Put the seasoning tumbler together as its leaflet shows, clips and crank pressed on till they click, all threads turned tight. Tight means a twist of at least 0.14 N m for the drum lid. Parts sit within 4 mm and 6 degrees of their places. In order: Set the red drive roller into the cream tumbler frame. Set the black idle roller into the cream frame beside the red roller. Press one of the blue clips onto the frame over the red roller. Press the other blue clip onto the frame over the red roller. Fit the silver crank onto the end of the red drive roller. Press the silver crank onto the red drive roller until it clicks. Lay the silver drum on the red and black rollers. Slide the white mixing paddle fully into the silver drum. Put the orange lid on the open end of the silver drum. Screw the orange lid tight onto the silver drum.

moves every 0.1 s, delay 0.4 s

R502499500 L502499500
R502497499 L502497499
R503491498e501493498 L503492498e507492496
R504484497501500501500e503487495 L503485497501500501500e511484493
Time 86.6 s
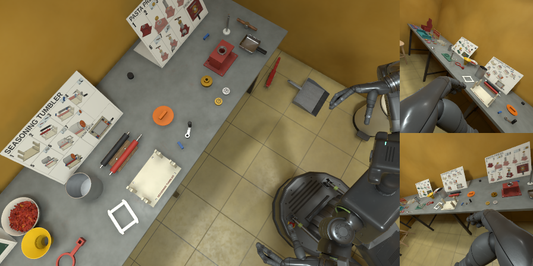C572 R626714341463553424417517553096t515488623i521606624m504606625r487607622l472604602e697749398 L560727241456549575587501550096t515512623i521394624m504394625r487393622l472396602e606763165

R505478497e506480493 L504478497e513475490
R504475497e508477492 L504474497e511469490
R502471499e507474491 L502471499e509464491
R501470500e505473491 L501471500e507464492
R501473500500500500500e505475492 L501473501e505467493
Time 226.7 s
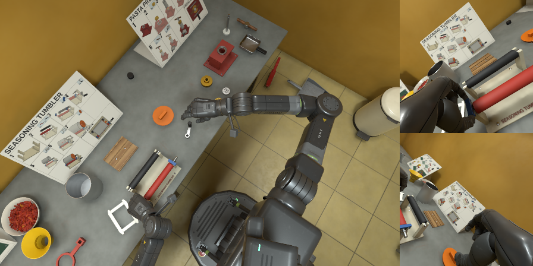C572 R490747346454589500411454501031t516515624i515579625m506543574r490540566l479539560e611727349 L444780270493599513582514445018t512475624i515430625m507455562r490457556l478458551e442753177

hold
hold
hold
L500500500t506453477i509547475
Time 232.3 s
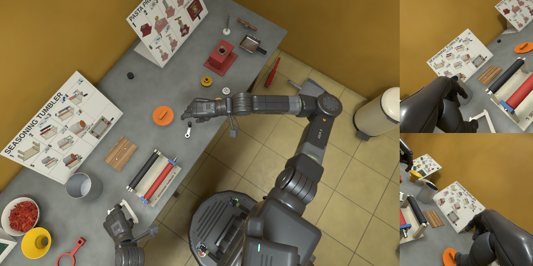C572 R490748346454589500411454501031t516515624i515579625m506543574r490540566l479539560e611727349 L430758255490597524560525424031t515485624i515422625m507456574r490460566l478461559e441735151

L489491490505506504500
L495496496
hold
hold
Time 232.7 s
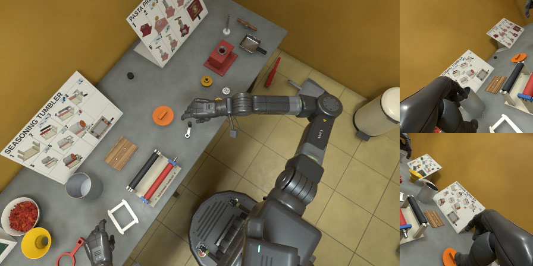C572 R490747346454589500411454501031t516515624i515579625m506543574r490540566l479539560e611727349 L419749242484590540536543417031t515485624i515422625m507456574r490460566l478461559e453717128

hold
hold
hold
L500500501
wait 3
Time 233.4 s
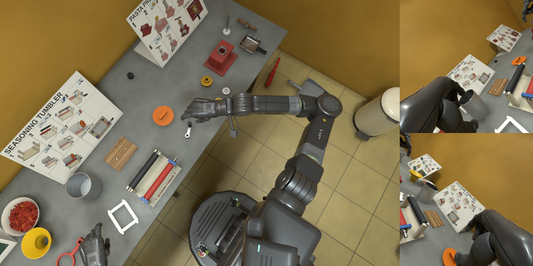C572 R490747346454589500411454501031t516515624i515579625m506543574r490540566l479539560e611727349 L418747241483589543532546417031t515485624i515422625m507456574r490460566l478461559e456713125

Rt499499501i500501501m500500501
Rt499493502i501508502m499501512
Rt500484501i504517501m498513533
Rt500478498i505519499m499542546
Rt500480497i506518497m501555535
Ri505511498m502544516
Rm501526502
hold
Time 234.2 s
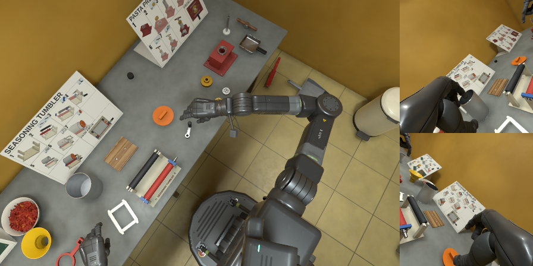C572 R490747346454589500411454501038t515511626i516585627m506543583r490540566l479539560e611727349 L418748241483589543532546417031t515485624i515422625m507456574r490460566l478461559e455714125

hold
R499504502500496499500t500505501i500491501m500493500
R499510505501492498500t500511501i500486501m500488500
R498518509501486497500t500514501i500486500m500488500
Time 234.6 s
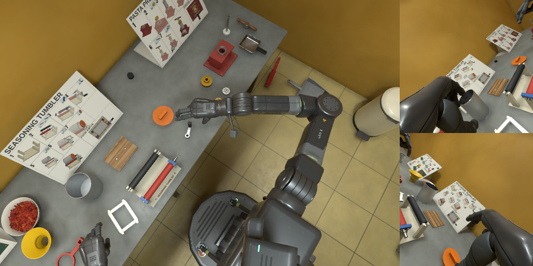C572 R490747346454589500411454501096t515488623i523606624m506602626r490540566l479539560e611727349 L418748241484589543532546417031t515485624i515422625m507456574r490460566l478461559e455714125

R497524513501481496500t500513500i500488500m500488500
R496532516502475495500t500513500i500487500m500488500
R495537517503470495500t500513500i500487500m500488500
R495540517503468494500t500513500i500488500m500488500
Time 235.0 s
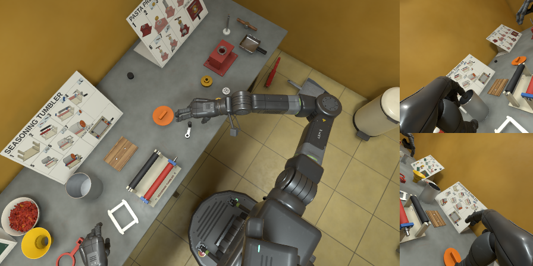C572 R490749346455589499411455496090t515493624i524597625m506599625r490540566l479539560e610728349 L418748241483589543532546417031t515485624i515422625m507456574r490460566l478461559e455714125

R495539517503468494500t500511500i500495500m500489500
R496535516503471494500t500503500i500496500m500495500
R496530513503475495500t500502500m500496500
R498522510502481496500t501500500i500499500m500499500
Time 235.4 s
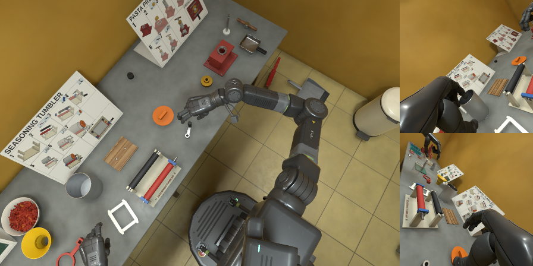C572 R489761351463592488414461469056t515510624i524580625m506584625r490540566l479539560e601739349 L418748241483589543532546417031t515485624i515422625m507456574r490460566l478461559e455714125

R499515506502487497500t501508499i500496500m500495499r500500499l500501499
R500507504t500501500i500499500m500499500r499500500l500501500
Rt500508499i500496499m500496499r500500499l500500499
R501499500500500500500t499498500i500502500m500502500r500500501l500500501
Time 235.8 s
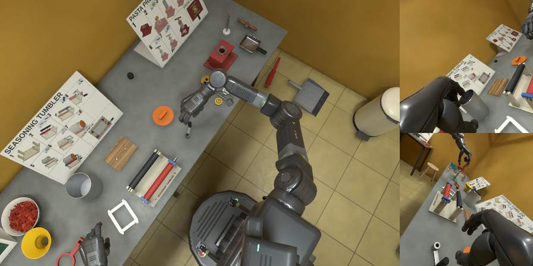C572 R487775357476595479430468436040t515519624i524573625m506574625r490540566l479539560e581748350 L417748241484589543532546417031t515485624i515422625m507456574r490460566l478461559e455714125

hold
hold
R500505500
R500511500
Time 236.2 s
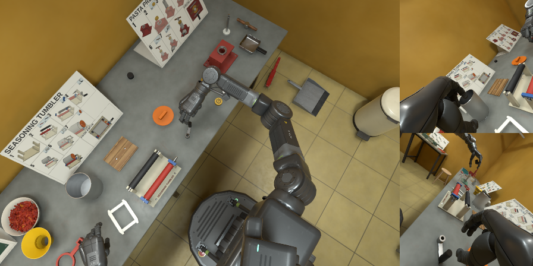C572 R487779359480596478437471428032t515523624i524570625m506571625r490540565l479539559e574748350 L417748241484589543532546417031t515485624i515422625m507456574r490460566l478461559e455714125

R500520499
R500526499
R500531499
R501530500
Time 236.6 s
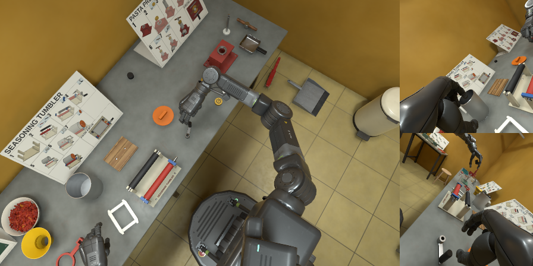C572 R487779359480596478437470428036t515521624i524572625m506573625r490540566l478539560e574748350 L417748241484589543532546417031t515485624i515422625m507456574r490460566l478461559e455714125

R500525500
R500518500
R500511500
R501506500
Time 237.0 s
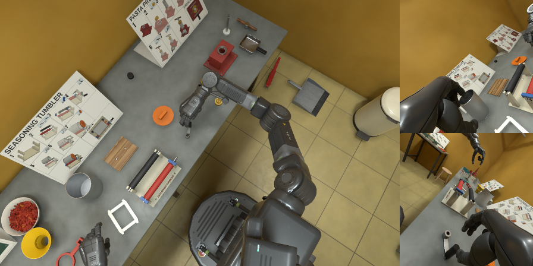C572 R487789358481595478437470428036t515521624i524572625m506573625r490540566l478539560e573751348 L417748241484589543532546417031t515485624i515422625m507456574r490460566l478461559e455714125

R501502500
hold
hold
hold
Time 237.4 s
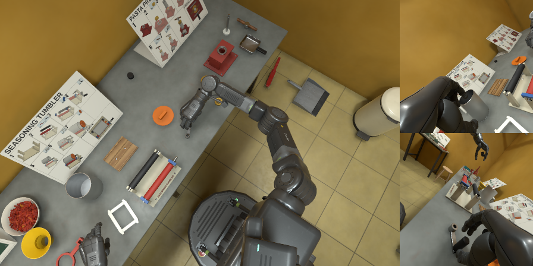C572 R487797358480595478437470428036t515521624i524572625m506573625r490540566l478539560e572754347 L417748241484589543532546417031t515485624i515422625m507456574r490460566l478461559e455714125

hold
hold
R501499502
hold
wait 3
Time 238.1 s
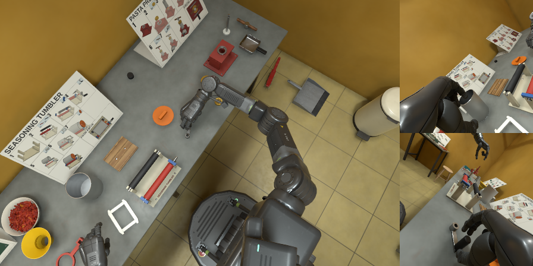C572 R487798358480596478437470428036t515521624i524572625m506573625r490540566l478539560e572754347 L417748241484589543532546417031t515485624i515422625m507456574r490460566l478461559e455714125

R500499499
hold
R500500499
R500500499
hold
R500499499
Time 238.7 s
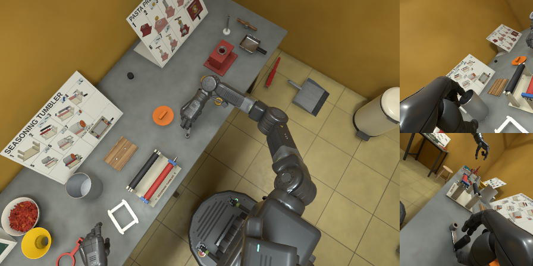C572 R487798359480596478437470428036t515521624i524572625m506573625r490540566l478539560e572754347 L417748241484589543532546417031t515485624i515422625m507456574r490460566l478461559e455714125

hold
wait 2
Rt500505500i500495500m500495500
Rt500510500i500489500m500490500
Rt500511500i500488500m500489500
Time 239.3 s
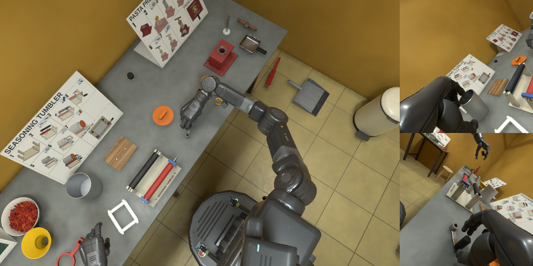C572 R487798358480596478437470428036t515521624i524572625m506573625r490540566l478539560e572754346 L417748241484589543532546417031t515485624i515422625m507456574r490460566l478461559e455714125

Rt500510500i500490500m500489500
Rt500505500m500496500
Rt501500499i500499499m500499499
Rt501509497i499496498m500496497r500500498l500500498
Rt502517494i498492497m500492496r500500497l501500497
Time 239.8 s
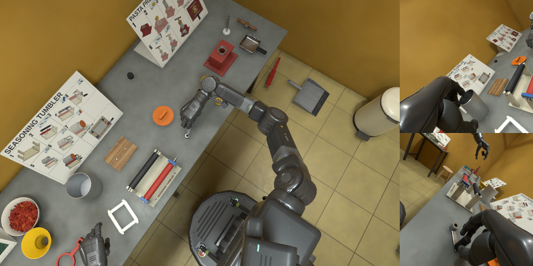C572 R487798358480596478437470428016t515531624i524561626m506562625r490540566l478539560e572754346 L417748241484589543532546417031t515485624i515422625m507456574r490460566l478461559e455714125

Rt501513496i499494498m500494498r500500497
Rt501513496i499494498m500493498r500500497l501501497
Rr500500497
Rr500500497l500500498
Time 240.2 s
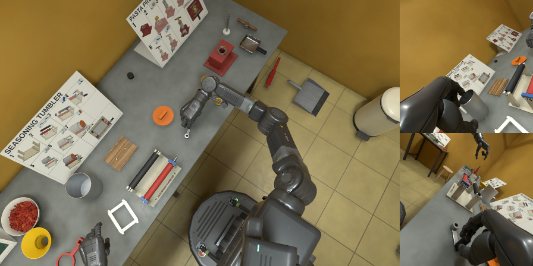C572 R487798358481596478437470428012t515533624i524558625m506560624r490540565l478539559e572754346 L417748241484589543532546417031t515485624i515422625m507456574r490460566l478461559e455714125

Rr500500497l500500498
hold
Rr500501497l500501498
hold
hold
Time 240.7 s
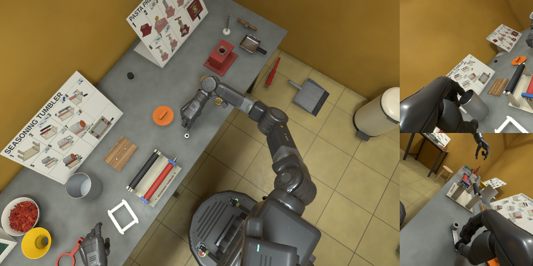C572 R487798358481596478437470428011t515533624i524558625m506560625r490540561l479540555e572754346 L417748241484589543532546417031t515485624i515422625m507456574r490460566l478461559e455714125

R500498500500501500500r500501499l500501498
R500498499500505500500
R500498497500511500500
R501498495500518500500t500513496m499493497r499501499e530501497
R501498494500525500500
R501498493500530500500t501514495m500492496r499501499
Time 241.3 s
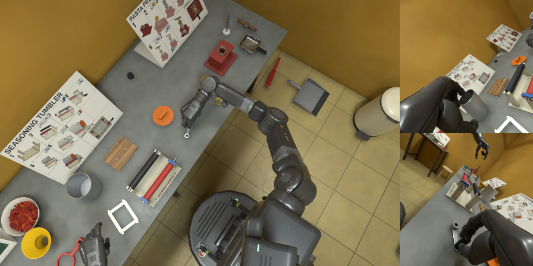C572 R487798358480596478437470428011t515533624i524557625m506560625r490541557l478542552e572754346 L417748241484589543532546417031t515485624i515422625m507456574r490460566l478461559e455714125

R500499492500533500500t501513496m500493497
R499499492500533501500
R498499492500532501500r500501500
R498499492500531501500t501514495m500492496
